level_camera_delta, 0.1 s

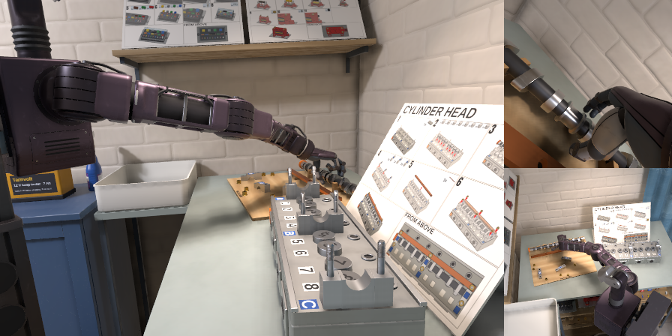R 238 256 1006, 32 95 0, 93 -31 20, 49, tips 12 8 104, 20 70 105, 5 71 105, -8 34 55, -18 33 50. Base. Camera 294, -1 21 98, 100 5 0

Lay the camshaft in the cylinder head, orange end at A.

R500507500500500500499t500500500i500500500m500500500r500500500l500500500
